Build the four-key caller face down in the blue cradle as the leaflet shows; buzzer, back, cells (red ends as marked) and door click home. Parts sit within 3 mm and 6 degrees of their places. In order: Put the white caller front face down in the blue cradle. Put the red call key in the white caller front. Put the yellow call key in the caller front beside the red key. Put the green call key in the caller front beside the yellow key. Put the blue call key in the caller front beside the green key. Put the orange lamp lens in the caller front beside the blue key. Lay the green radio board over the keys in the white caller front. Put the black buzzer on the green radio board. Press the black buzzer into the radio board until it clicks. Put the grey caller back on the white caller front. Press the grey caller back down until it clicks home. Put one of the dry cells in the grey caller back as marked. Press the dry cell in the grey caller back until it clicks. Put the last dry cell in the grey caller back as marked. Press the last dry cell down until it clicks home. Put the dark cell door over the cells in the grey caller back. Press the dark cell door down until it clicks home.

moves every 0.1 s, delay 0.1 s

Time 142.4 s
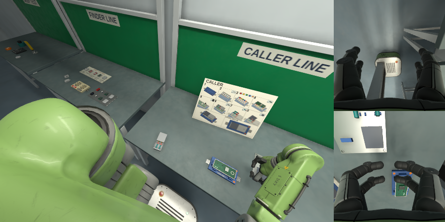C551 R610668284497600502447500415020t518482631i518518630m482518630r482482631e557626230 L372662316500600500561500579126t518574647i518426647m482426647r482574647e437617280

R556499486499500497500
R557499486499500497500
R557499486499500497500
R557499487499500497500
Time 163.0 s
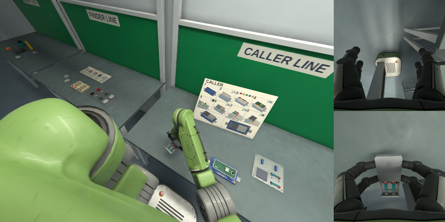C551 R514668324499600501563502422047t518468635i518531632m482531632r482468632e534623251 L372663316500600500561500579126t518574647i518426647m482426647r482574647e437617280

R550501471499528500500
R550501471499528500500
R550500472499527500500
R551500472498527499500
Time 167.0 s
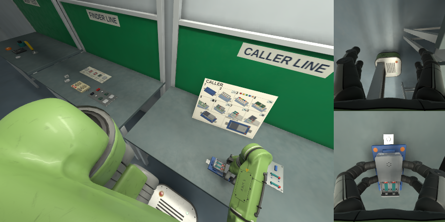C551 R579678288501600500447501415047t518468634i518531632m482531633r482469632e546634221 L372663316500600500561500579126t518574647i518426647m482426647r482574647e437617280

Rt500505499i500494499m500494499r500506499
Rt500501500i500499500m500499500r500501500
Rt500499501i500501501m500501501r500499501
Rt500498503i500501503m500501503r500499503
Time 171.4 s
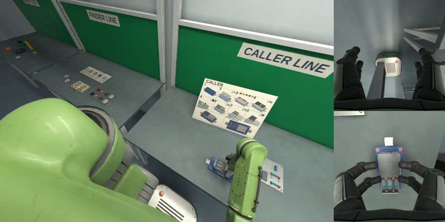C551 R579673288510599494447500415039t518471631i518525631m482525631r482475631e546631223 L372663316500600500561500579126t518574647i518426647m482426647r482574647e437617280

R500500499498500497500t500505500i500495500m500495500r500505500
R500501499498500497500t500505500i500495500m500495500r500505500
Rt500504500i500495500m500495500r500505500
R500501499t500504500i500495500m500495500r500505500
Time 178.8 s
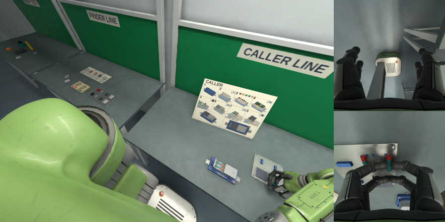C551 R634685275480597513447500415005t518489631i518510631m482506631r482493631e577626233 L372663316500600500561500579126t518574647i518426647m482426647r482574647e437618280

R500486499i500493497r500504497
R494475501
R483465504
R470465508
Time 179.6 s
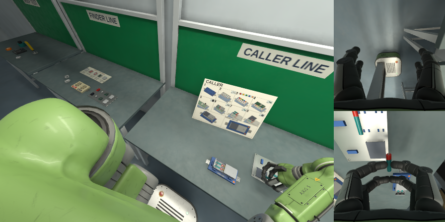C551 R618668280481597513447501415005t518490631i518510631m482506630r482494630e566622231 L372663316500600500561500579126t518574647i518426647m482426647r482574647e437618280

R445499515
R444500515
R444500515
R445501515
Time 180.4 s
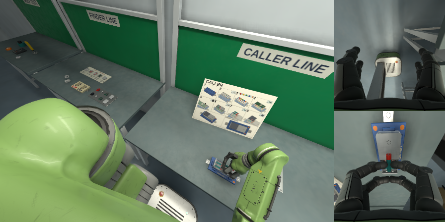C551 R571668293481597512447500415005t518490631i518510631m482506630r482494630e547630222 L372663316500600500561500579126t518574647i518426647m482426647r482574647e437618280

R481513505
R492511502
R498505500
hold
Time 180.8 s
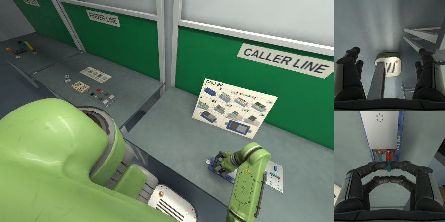C551 R563673295480597512447500415005t518490631i518510631m482506630r482494630e545634220 L372663316500600500561500579126t518574647i518426647m482426647r482574647e437618280

hold
R500502499501500501500
R501504499
R501505499501499501500
R501506498
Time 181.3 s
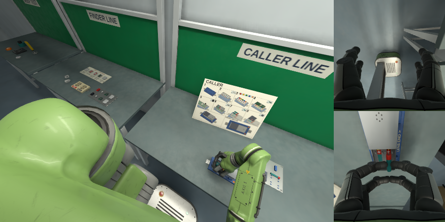C551 R563674295479597513447500415005t518490631i518510631m482506630r482494630e545634220 L372663316500600500561500579126t518574647i518426647m482426647r482574647e437618280

R501505498
R500504499
hold
hold
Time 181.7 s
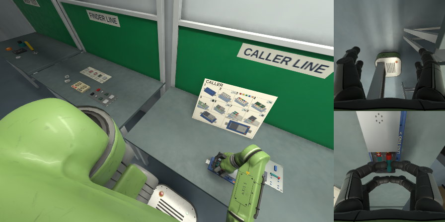C551 R563676295479597513448500415005t518490631i518510631m482506630r482494630e545635219 L372663316500600500561500579126t518574647i518426647m482426647r482574647e437618280

R501500499
hold
Rt500503498i500494497m500497498r500503498
Rt500501499i500498499m500499499r500501499
Rt500499500i500501500m500501500r500499500
Rt500498500i500502500m500501500r500499500
Rt500497500i500503500m500502500r500498500
Rt500496500i500504500m500505500r500495500
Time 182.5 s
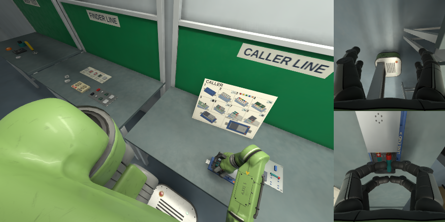C551 R563676295479597513448500415007t518488631i518511631m482507630r482492630e545635219 L372663316500600500561500579126t518574647i518426647m482426647r482574647e437618280

Ri500504499m500507500r500493500
hold
Rm500504501
hold
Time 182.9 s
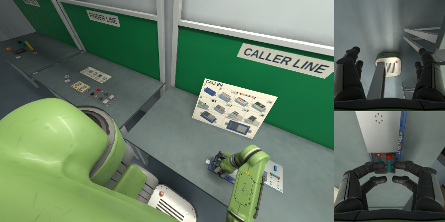C551 R563676295479597513448500415014t518485631i518515630m482514630r482486630e545635219 L372663316500600500561500579126t518574647i518426647m482426647r482574647e437618280

R500499499
R500497499
R500494499r500500501
R501493499
R501493499
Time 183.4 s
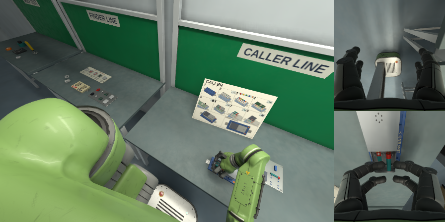C551 R563675295479597513448500415015t518485631i518516630m482515631r482485630e545635220 L372663316500600500561500579126t518574647i518426647m482426647r482574647e437618280

hold
R500498499
hold
hold
R500501500500501500500t500503500i500498501m500497500r500503500
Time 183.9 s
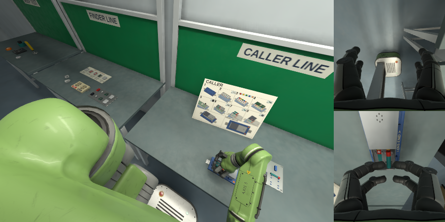C551 R563673295479597513448500415015t518485631i518516630m482515631r482485631e545634220 L372663316500600500561500579126t518574647i518426647m482426647r482574647e437618280

R500502500t500506500i500495501m500495500r500505500
R500504500i500495500m500495500r500505500
R500505500t500504500i500494500m500495500r500505500
R500507499t500504500i500494500m500495500r500505500
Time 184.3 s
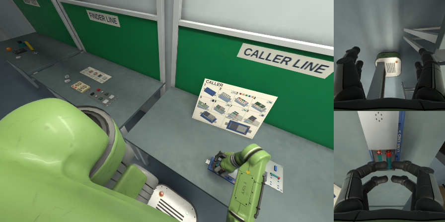C551 R563674295479597514447500415006t518490631i518512631m482511631r482489631e545634220 L372663316500600500561500579126t518574647i518426647m482426647r482574647e437618280

R500508499i500494500m500495500r500505500
R500509498t500503497i500494496m500495496r500506496
R500512498m500496496
R500515497499500500500r500504497
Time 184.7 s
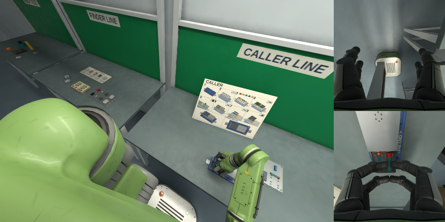C551 R563676296480597514447501415003t518491630i518509630m482506630r482494630e545635220 L372663317500600500561500579126t518574647i518426647m482426647r482574647e438618281

R500516497t500503499i500494498r500503498
R500516496
R501518496
hold
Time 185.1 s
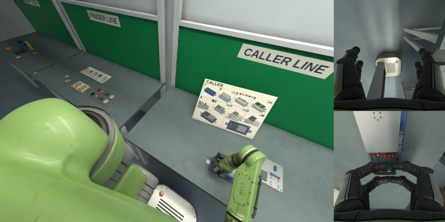C551 R563678296481597514447502415004t518490627i518510627m482506629r482494629e545636219 L372664316500600500561500579126t518574647i518426647m482426647r482574647e438618281

hold
R501516496
hold
hold
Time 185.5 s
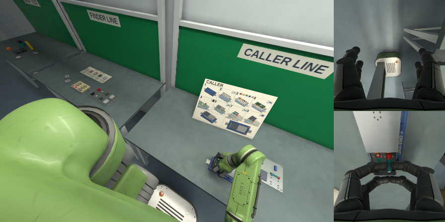C551 R564678296482597514447502415004t518490627i518510626m482506629r482494629e546636220 L372664316500600500561500579126t518574647i518426647m482426647r482574647e438618281

hold
hold
hold
hold
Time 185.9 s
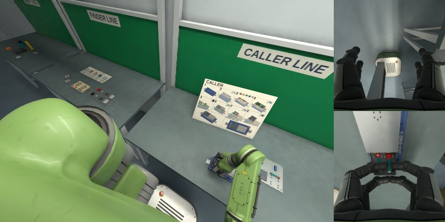C551 R564678296482597514447502415004t518490627i518510626m482506629r482494629e546636220 L372664316500600500561500579126t518574647i518426647m482426647r482574647e438618281

hold
R501505497t500502501i500496501m500498499r500502499
R501494498t500501500i500499500m500499500r500501500
R502485499t500499499i500501499m500501500r500499500
R502478500t500498499i500503499m500502500r500498500
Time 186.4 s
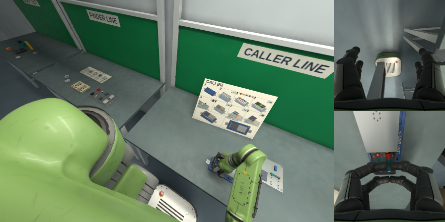C551 R563677295481597512447500415003t518490628i518508627m482507630r482494630e545635219 L372663316500600500561500579126t518574647i518426647m482426647r482574647e438618280

R500479499t500496502i500505502m500507500r500493500
R499482499i500504504r500493501
R499487499t500498503m500505501
R500492499i500502503
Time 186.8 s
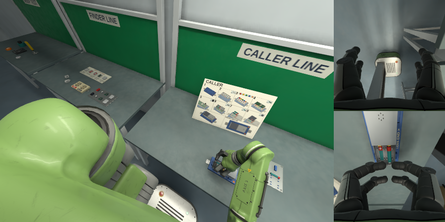C551 R563668296480597513447500415011t518486629i518513629m482513630r482487630e546632221 L372663316500600500561500579126t518574647i518426647m482426647r482574647e437618280

Ri500501501
R501499499r500499500
hold
hold
R509500498
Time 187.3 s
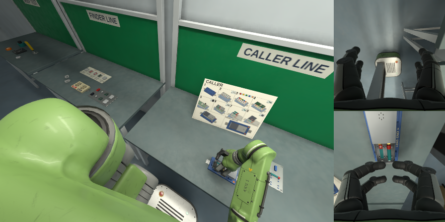C551 R563667295479597513447500415013t518486630i518514630m482514630r482486631e545631221 L372663316500600500561500579126t518574647i518426647m482426647r482574647e437618280

R519500497
R533500496500501500500
R543500494
R551500493500501500500
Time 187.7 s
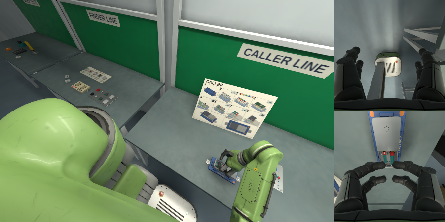C551 R570667295479597513447500415013t518486630i518514630m482514630r482485631e547630223 L372663316500600500561500579126t518574647i518426647m482426647r482574647e437618280

R553500493
R554500493500501499500
R554500492
R555500492500501499500
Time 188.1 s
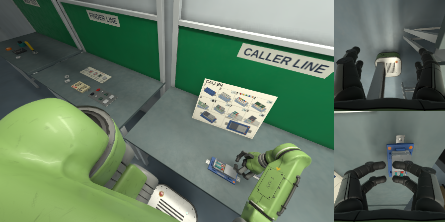C551 R591667292479597513446500416013t518486630i518514630m482514630r482485631e555627229 L372663316500600500561500579126t518574647i518426647m482426647r482574647e437618280

R555500492
R555500493500501499500
R554502493
R553504493500501499500
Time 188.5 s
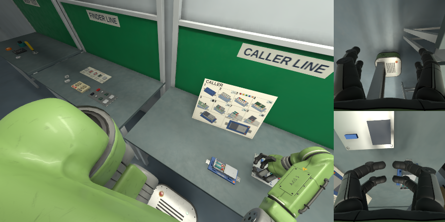C551 R611667290479597513445499417013t518486630i518514630m482514630r482485631e567623235 L372663316500600500561500579126t518574647i518426647m482426647r482574647e437618280

R552507493
R545511493
R534515495501501498500
R520516497
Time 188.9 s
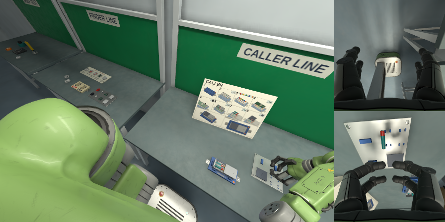C551 R634670287478597513444499417013t518486630i518514630m482514630r482485631e582619239 L372663316500600500561500579126t518574647i518426647m482426647r482574647e437618280

R508514499500501499500
R501509500
hold
hold
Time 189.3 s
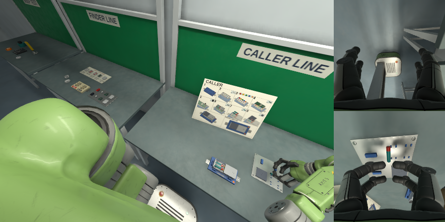C551 R640676286479597514443499418013t518486630i518514630m482514630r482485631e586620240 L371663316500600500561500579126t518574647i518426647m482426647r482574647e437618280

hold
hold
hold
R500505499
R500511499
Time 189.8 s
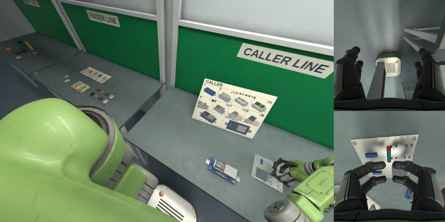C551 R640676286480597514443500418013t518486630i518514630m482514630r482485631e585620240 L371663316500600500561500579126t518574647i518426647m482426647r482574647e437618280

R500515499
R500515499
R499513499
R499509499
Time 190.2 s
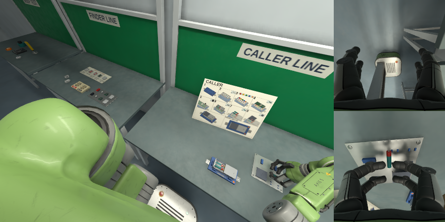C551 R640682286479597514443500418013t518486630i518514630m482514630r482485631e585622240 L371663316500600500561500579126t518574647i518426647m482426647r482574647e437618280

R500505499
R500504499
hold
hold
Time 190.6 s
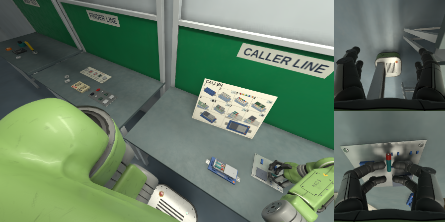C551 R640685286480597514443500418013t518486630i518514630m482514630r482485631e585623240 L371663316500600500561500579126t518574647i518426647m482426647r482574647e437618280

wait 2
Rt500503500i500497500m500497500r500503500
Rt500505500i500495500m500495500r500505500
Rm500495500r500505500
Rt500504500i500495500m500495500r500505500
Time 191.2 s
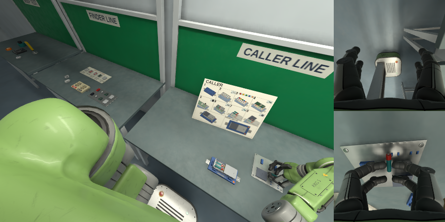C551 R640685286480597514443500418010t518487630i518513630m482513631r482487631e585623240 L371663316500600500561500579126t518574647i518426647m482426647r482574647e437618280

Rt500499500i500500499m500495500r500505500
Ri500500499m500495500r500505500
Rt500501498i500497498m500498498r500502498
Rt500504498i500494498m500496497r500504497
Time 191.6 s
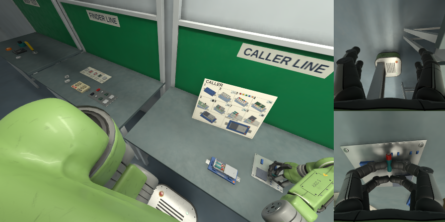C551 R640685286480597514443500418006t518489631i518511630m482507631r482493631e585623240 L372663316500600500561500579126t518574647i518426647m482426647r482574647e437618280

R500498499i500493497
R499490499
R497480500t500504498
R488469502r500504498
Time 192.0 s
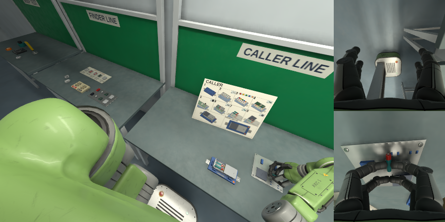C551 R640684286480597514443500418005t518489631i518510631m482506630r482493630e585623240 L371663316500600500561500579126t518574647i518426647m482426647r482574647e437618280

R476463504500499500500
R461468506
R450478508
R444488509500498501500
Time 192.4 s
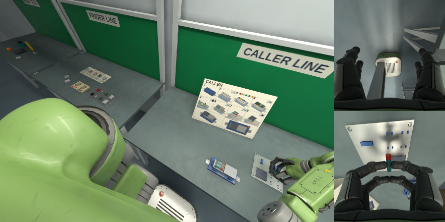C551 R631670288481597514444501417005t518489631i518510631m482506630r482494630e578621238 L371663316500600500561500579126t518574647i518426647m482426647r482574647e437618280

R442494510
R442498510
R442499510500499501500
R442500510500498501500
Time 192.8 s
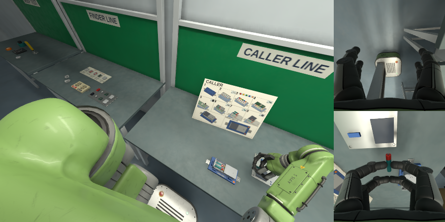C551 R608667292481597514445501417005t518489631i518510631m482506630r482494630e564625234 L372663316500600500561500579126t518574647i518426647m482426647r482574647e437618280

R442501509
R442503509500499502500
R444505509500499502500
R450507508
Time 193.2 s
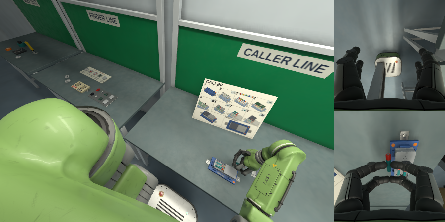C551 R584667296480597513446501416005t518489631i518510631m482506630r482494630e553629229 L372663316500600500561500579126t518574647i518426647m482426647r482574647e437618280

R458510507501499501500
R472512504501499501500
R485513502
R495508500
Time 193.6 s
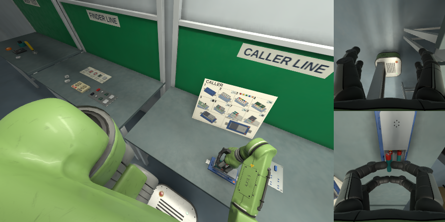C551 R567671299480597513447501415005t518489631i518510631m482506630r482494630e548633225 L372663316500600500561500579126t518574647i518426647m482426647r482574647e437618280

hold
R501500499
hold
hold
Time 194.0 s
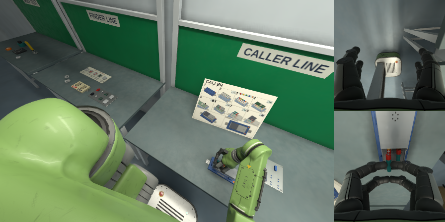C551 R566673300479597514448501415005t518489631i518510631m482506630r482494630e547634224 L372663316500600500561500579126t518574647i518426647m482426647r482574647e437618280

R501502499500500501500
R501504498
R501505498
R500505499
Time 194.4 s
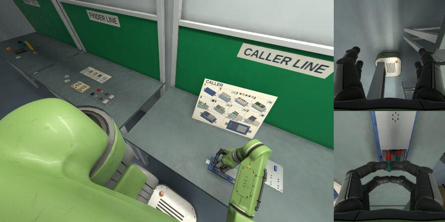C551 R566674300478597513448500415005t518489631i518510631m482506630r482494630e547635225 L372663316500600500561500579126t518574647i518426647m482426647r482574647e437618280

R500505499
R500504499
hold
hold
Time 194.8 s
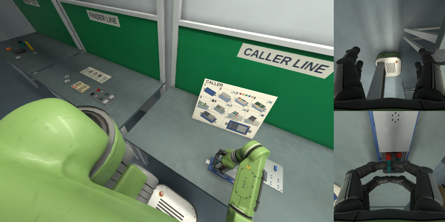C551 R566676299478597513448500415005t518489631i518510631m482506630r482494630e547635224 L372663316500600500561500579126t518574647i518426647m482426647r482574647e437618280

hold
Rt500502499i500497499m500498499r500502499
Rt500500499i500499500m500499500r500501500
Rt500499500i500501500m500501500r500499500
Rt500498500i500502500m500502500r500498500
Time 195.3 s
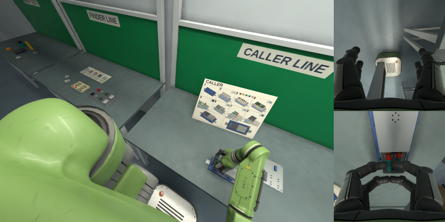C551 R566676300478597513448500415005t518489631i518510631m482506630r482493630e547635224 L372663316500600500561500579126t518574647i518426647m482426647r482574647e437618280

Rt500497501i500503500m500503500r500497500
Rt500495500i500505500m500507500r500493500
Rt500497500m500507500
Rr500495500
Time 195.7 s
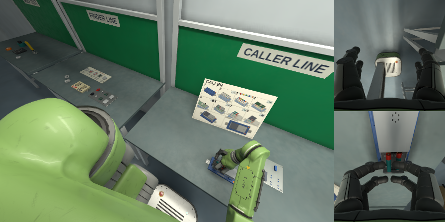C551 R566676300478597513448500415011t518486631i518513631m482510630r482490630e547635224 L372663316500600500561500579126t518574647i518426647m482426647r482574647e437618280

Ri500501500
hold
R501499499
R501496499
R500493499
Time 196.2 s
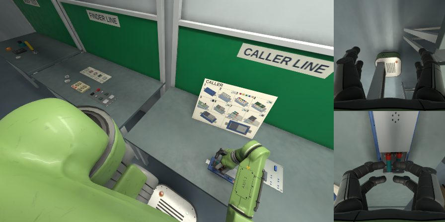C551 R566676300478597513448500415015t518484631i518515631m482515630r482485630e547635224 L372663316500600500561500579126t518574647i518426647m482426647r482574647e437618280

R500492499
R500494499
hold
R500499499500500501500
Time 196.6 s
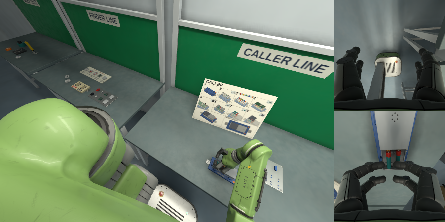C551 R566673300478597514447500415015t518484631i518515631m482515630r482485630e547634224 L372663316500600500561500579126t518574647i518426647m482426647r482574647e437618280

hold
R501500499
Rt500506500i500495500m500495500r500505500
R500501499500500499500
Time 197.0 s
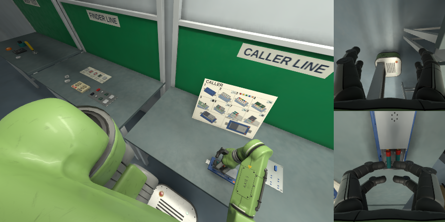C551 R566673300478597513447500415015t518484631i518515631m482515630r482485630e547634225 L372663316500600500561500579126t518574647i518426647m482426647r482574647e437618280

R500502500500500498500t500505500i500495500r500505500
R500504500t500504500i500495500m500495500r500505500
R500506499t500503500i500495500m500495500r500505500
R500507499t500504500i500495500m500495500r500505500
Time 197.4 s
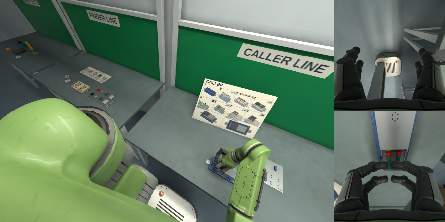C551 R566674300479597513447500415003t518491631i518510631m482510630r482491631e547635224 L372663316500600500561500579126t518574647i518426647m482426647r482574647e437618280

R500508498t500500499i500499499m500500499r500501499
R500511498t500502498i500494497m500496497r500504497
R500513497
R500515497i500495499
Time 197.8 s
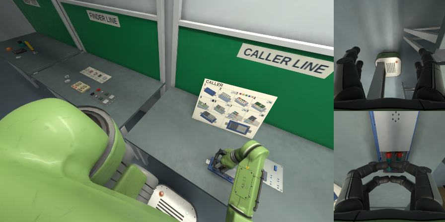C551 R566676300480597514447501415000t518492629i518508630m482507630r482493630e547636224 L372663316500600500561500579126t518574647i518426647m482426647r482574647e437618281

R500516497499500501500
R500518496
R500519496
hold
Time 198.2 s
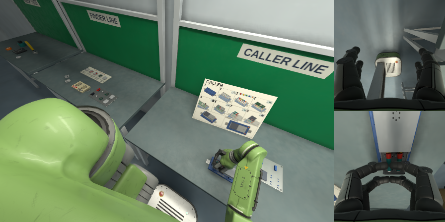C551 R566678301481597514448502415001t518491628i518508628m482506629r482494630e548636224 L372664317500600500561500579126t518574647i518426647m482426647r482574647e438618281

hold
hold
hold
hold
